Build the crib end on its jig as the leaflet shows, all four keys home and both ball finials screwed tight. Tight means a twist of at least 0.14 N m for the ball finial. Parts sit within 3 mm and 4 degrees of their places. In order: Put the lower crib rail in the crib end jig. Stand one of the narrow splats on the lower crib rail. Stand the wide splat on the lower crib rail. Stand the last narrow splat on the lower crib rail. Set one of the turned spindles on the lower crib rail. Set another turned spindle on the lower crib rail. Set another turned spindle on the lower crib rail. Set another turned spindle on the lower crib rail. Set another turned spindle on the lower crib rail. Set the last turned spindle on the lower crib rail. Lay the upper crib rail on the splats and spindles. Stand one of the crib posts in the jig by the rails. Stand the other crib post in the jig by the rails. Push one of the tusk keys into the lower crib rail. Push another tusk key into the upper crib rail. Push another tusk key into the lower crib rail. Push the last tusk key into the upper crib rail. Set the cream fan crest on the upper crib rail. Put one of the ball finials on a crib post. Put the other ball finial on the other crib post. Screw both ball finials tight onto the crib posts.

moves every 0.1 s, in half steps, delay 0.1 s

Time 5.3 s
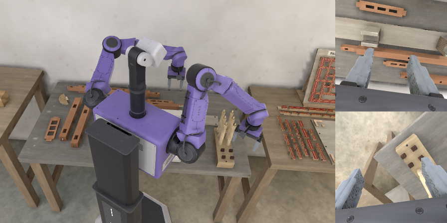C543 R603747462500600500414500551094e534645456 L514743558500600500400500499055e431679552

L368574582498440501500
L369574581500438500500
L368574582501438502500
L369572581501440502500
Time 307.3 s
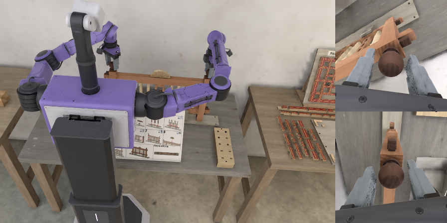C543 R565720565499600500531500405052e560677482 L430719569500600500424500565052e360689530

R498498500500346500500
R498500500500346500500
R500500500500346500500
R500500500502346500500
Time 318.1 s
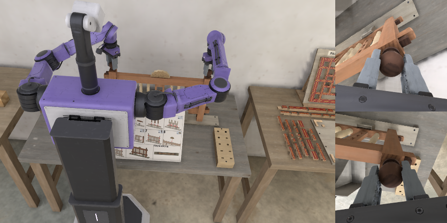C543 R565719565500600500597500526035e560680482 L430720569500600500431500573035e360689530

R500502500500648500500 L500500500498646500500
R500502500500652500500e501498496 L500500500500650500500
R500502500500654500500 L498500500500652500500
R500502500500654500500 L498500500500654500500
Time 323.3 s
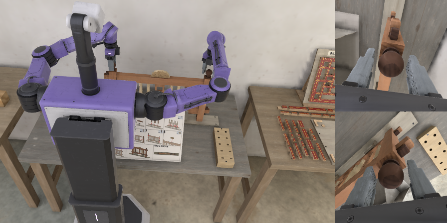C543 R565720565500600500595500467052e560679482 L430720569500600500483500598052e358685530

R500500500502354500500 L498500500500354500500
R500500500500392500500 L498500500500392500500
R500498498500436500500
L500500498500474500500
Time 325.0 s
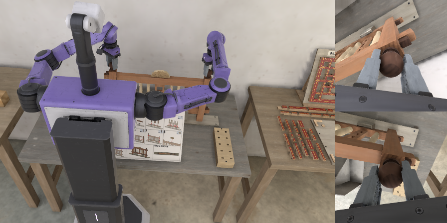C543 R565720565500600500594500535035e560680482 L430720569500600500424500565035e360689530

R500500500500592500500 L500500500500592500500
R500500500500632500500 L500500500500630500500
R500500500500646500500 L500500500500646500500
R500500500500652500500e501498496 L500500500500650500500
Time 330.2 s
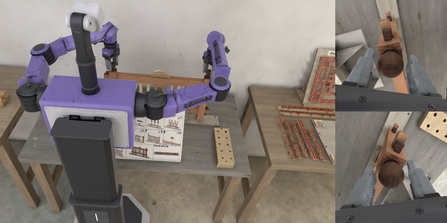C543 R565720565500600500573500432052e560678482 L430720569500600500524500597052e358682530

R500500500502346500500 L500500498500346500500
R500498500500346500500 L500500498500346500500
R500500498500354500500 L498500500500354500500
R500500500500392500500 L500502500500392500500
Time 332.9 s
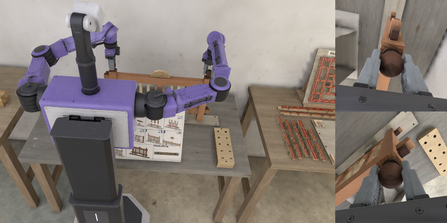C543 R565720565500600500575500434036e560678482 L430720569500600500521500598035e357681530

R500500500500654500500e500494500 L500502500500654500500
R500500500500654500500 L500502500500654500500
R500500500500654500500 L500502500500654500500e495478497
R500500500500654500500 L498502500500654500500
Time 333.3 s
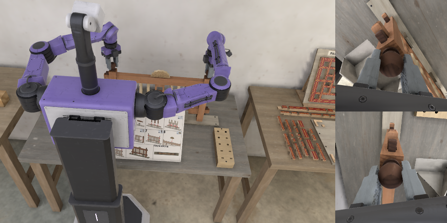C543 R565720565500600500502500400036e560677482 L430720569500600500587500550035e357676529

R500500500500654500500e500496500 L498502500500654500500
R500500500500650500500 L500502500500650500500
R500500500500624500500 L500502500500624500500
R500500500500594500500 L500502500500594500500
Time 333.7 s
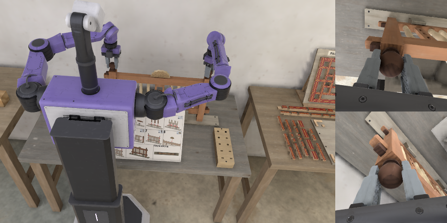C543 R565720565500600500429500430036e560676482 L430720569500600500596500471035e357673529

R500500500500570500500 L498502500500570500500
R500500500500558500500 L498502500500558500500
R500500500500554500500 L498502500500552500500
R500500500500556500500 L500502500500556500500
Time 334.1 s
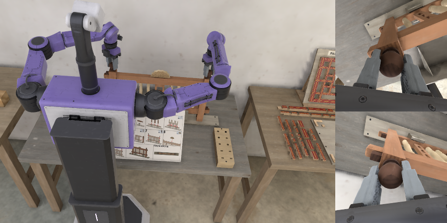C543 R565720565500600500408500460036e560675481 L430720569500600500579500439035e357671529

R500500500500582500500 L500502500500580500500
R500500500500612500500e500498500 L500502500500610500500
R500500500500636500500 L500502500500636500500
R500500500500648500500 L500502500500648500500
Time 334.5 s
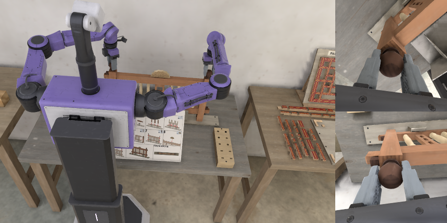C543 R565720565500600500400500500036e560674481 L430720569500600500549500413035e357669528

R500500500500652500500 L500502500500652500500
R500500500500652500500 L500502500500654500500e502488498
R500500500500654500500 L498502500500654500500
R500500500500654500500e500496498 L498502500498654500500
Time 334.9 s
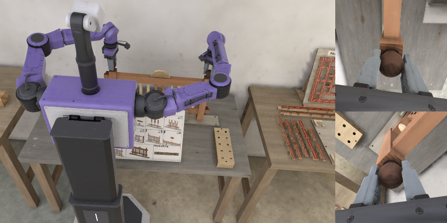C543 R565720565500600500438500578036e560673481 L430720569500600500462500408035e357666528

R498500500500654500500 L500502500498654500500
R498500500500646500517 L500502500498646500517
R498500500500608500500 L500502500500608500500
R500500500500564500500 L500502500500564500500
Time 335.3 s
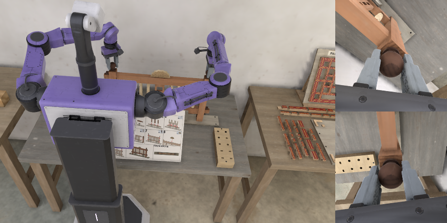C543 R565721565500600500505500600044e560672481 L430721569500600500410500456040e357664527

L500498500
R500500500500502500500 L500498500500502500500
R500500500500456500500 L500498500500456500500
R500500500500410500500 L500500500500410500500
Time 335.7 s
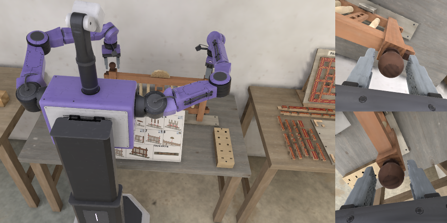C543 R565721565500600500531500595053e560671481 L430721569500600500402500481052e357663527

R500500500500372500500e502512500 L500500500500372500500
R500500500500356500500 L498500500500356500500
R500500498500348500500 L498500500500348500500e495524505
R500500500500348500500 L500500500500346500500
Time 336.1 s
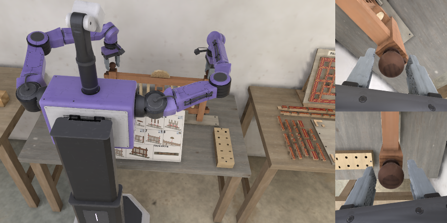C543 R565721565500600500476500597053e560673481 L430721569500600500426500432052e357665527

R500500500500346500500 L500500500500346500500
R500500500500346500500 L500500500500346500500
R500500500500346500500 L498500500500346500500
R500500498500346500500e502514500 L500500498500346500500
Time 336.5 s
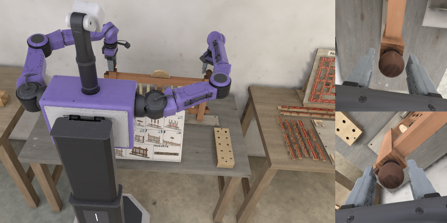C543 R565721565500600500413500549053e560674481 L430721569500600500500500400052e357668528

R500498498500346500500 L500500498500346500500
R500500498500346500500 L500500500500346500500
R500500500502346500500 L500500500500346502500
R498500500502346500500 L498500500500346502500e501528504
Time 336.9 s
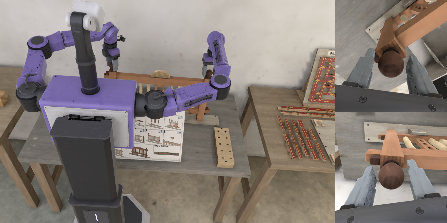C543 R565721565500600500405500468053e560675481 L430721569500600500574500432052e357671529

R498500500502346500500 L500500500500346502500
R500500500500346498500 L500500500500346500500
R500498500500346498500e500512502 L500500500500346500500
R500500500500346498500 L500500500500346500500
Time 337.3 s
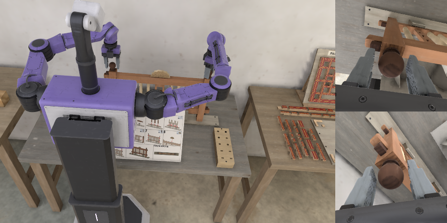C543 R565721565500600500469500405053e560677482 L430721569500600500598500519052e357676529

R500500500500346500500 L500500500500346502500
R500500500500346500500 L500500498500346502500
R500500500500346500500 L500500498500346502500
R500498500500346500500 L500500500500346500500
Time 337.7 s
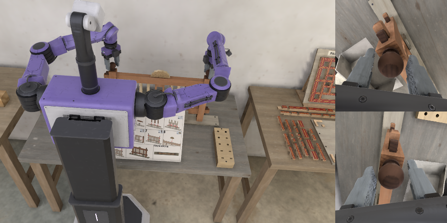C543 R565721565500600500540500408053e560678482 L430721569500600500561500579052e357679530

R500500500500346500500 L500500500500346500500
R500500500500346500500e500510502 L498502500500346500500
R498500500500346500500 L498500500500346500500
R498500500500354500500 L500500500500354500500
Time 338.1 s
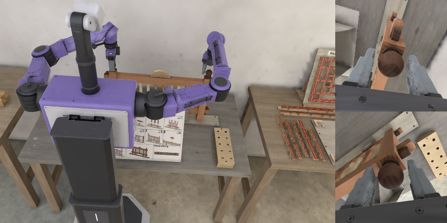C543 R565721565500600500595500468053e560679482 L430721569500600500482500598052e358684530

R500498500500392500500 L500500500500392500500
R500498498500436500500
hold
hold
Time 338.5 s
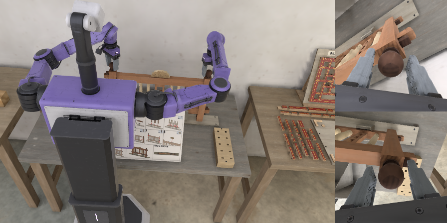C543 R565721565500600500595500531053e560680482 L430721569500600500427500568052e359688530

R500500500
R500500500500500500460 L500500498500500500460
R500500500500500500460 L500500500500500500460
R500500500500500500460 L500500500500500500464
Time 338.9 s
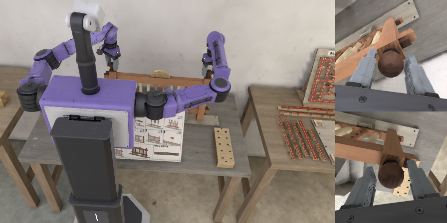C543 R565721565500600500594500535044e560680482 L430721569500600500424500565037e359688530

R500500500500500500490
R500500500500502500490
R500500500500502500490
hold
hold
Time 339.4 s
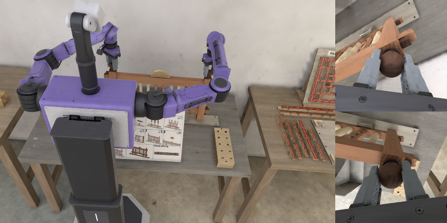C543 R565721565500600500594500535036e560680482 L430721569500600500424500565035e359688530

hold
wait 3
R500500500500544500500 L500500500500544500500
R500500500500590500500e500502502 L500500500500590500500
R500500500500626500500 L498500500500628500500
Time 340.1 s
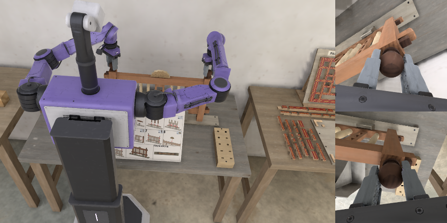C543 R565721565500600500598500518036e560679482 L430721569500600500437500578035e359687530

R500500500500642500500 L498500500500642500500
R500500500500648500500 L498500500500648500500
R500500500500650500500 L500500500500648500500e496476499
R500500500500650500500 L500500500500650500500
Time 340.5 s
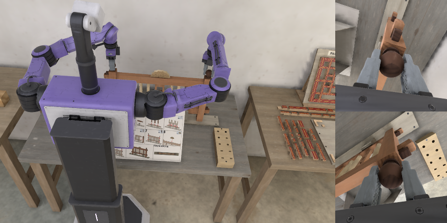C543 R565721565500600500583500444036e560679482 L430721569500600500509500600035e358682530

R500500500500650500500e500494500 L500500500500650500500
R500500500500650500500 L500500500500650500500
R500500500500650500500 L500500500500650500500
R500500500500650500500 L500500500500650500500
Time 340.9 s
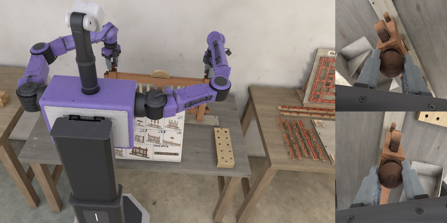C543 R565721565500600500527500404036e560678482 L430721569500600500572500570035e357679530

R500500500500650500500 L500500500500650500500
R500500500500652500500e500496500 L498500500500650500500
R500500500500652500500 L498500500500650500500
R500500500500650500500 L500500500500650500500
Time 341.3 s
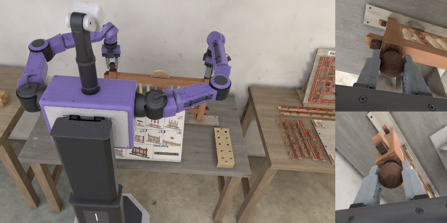C543 R565721565500600500440500420036e560676482 L430721569500600500599500486035e357674529

R500500500500642500500 L500500500500644500500
R500500500500606500500 L500500500500606500500
L500500500500562500500
hold
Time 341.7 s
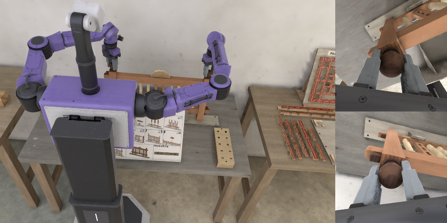C543 R565721565500600500405500468036e560675481 L430721569500600500574500433035e357671529

hold
hold
hold
R500500500500514500500 L500500500500514500500
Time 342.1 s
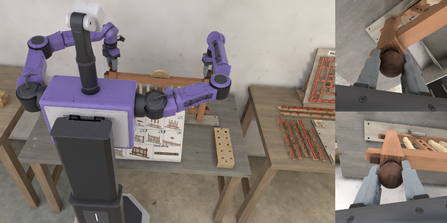C543 R565721565500600500403500474036e560675481 L430721569500600500569500428035e357670529

R500500500500528500500 L500500500500528500500
R500500500500540500500 L500500500500540500500
R500500500500546500500 L500500500500546500500
R500500500500546500500 L500500500500546500500
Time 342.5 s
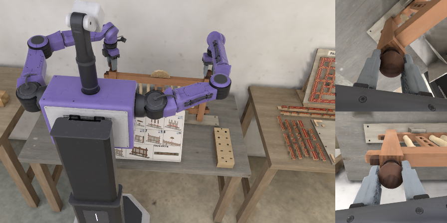C543 R565721565500600500400500491036e560675481 L430721569500600500556500417035e357670528

R500500500500548500500e500504502 L500500500500546500500
R500500500500546500500 L500500500500546500500
R500500500500546500500 L500500500500548500500
R500500498500546500500 L500500500500548500500
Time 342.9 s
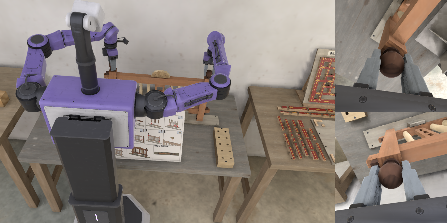C543 R565721565500600500401500517036e560675481 L430721569500600500533500406035e357668528

R500500498500546500500 L500500500500548500500
R500500500500548500500 L500500500500546500500
R500500500500548500500 L500500500500546500500
R500500500500548500500 L500500500500546500500
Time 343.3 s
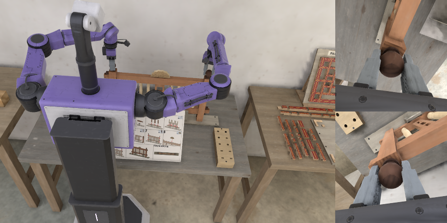C543 R565721565500600500407500538036e560675481 L430721569500600500511500401035e357668528

R500500500500546500500 L500500500500546500500
R498500500500546500500 L500500500500546500500
R498500500500546500500 L500500500500546500500e500500500
R498500500500546500500 L500500500500546500500
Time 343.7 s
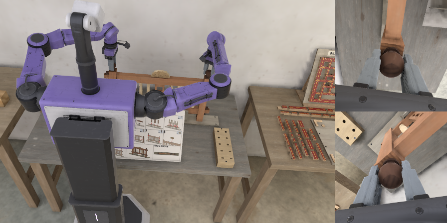C543 R565721565500600500422500562036e560674481 L430721569500600500483500401035e357667528

R500500500500546500500 L500500500500546500500
R500500500500546500500 L500500500500548500500
R500500500500546500500 L500500500500548500500
R500500500500548500500 L500500500500548500500
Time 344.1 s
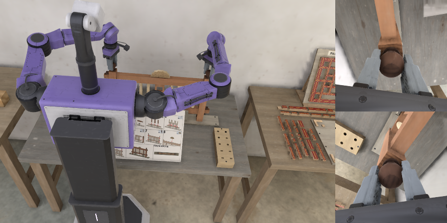C543 R565721565500600500437500578036e560673481 L430721569500600500462500408035e357666528

R500500500500548500500 L500500500500546500500
R500500500500548500500e500504502 L500500500500546500500
R500500500500544500500 L500500500500546500500
R500500500500538500500 L500500500500538500500
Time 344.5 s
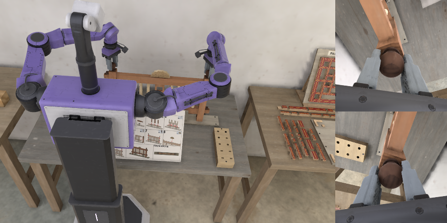C543 R565721565500600500459500591036e560673481 L430721569500600500440500420035e357666528

R500500500500528500500 L500500500500530500500
R500500500500492500500 L500500500500492500500
hold
hold
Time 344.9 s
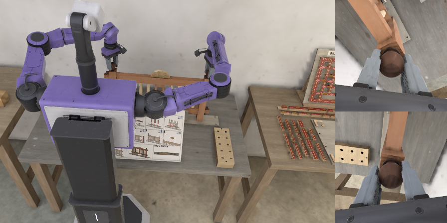C543 R565721565500600500466500594036e560673481 L430721569500600500434500425035e357665527

hold
hold
R500500500500498500517 L500500500500498500517
L500500500500498500500
